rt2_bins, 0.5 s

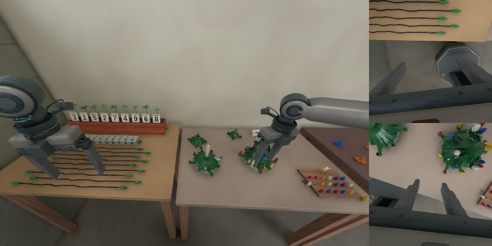R 456 -407 927, 1 1 -100, 6 -100 -1, 56. L 416 301 1014, 0 0 -100, 0 -100 0, 128. Base. Camera 141 -11 1372, 81 -10 -58, -12 -99 0

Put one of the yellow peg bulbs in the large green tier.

0 95 40 108 128 129 114 143 128 128 128 128 128 128 0 128 128 128
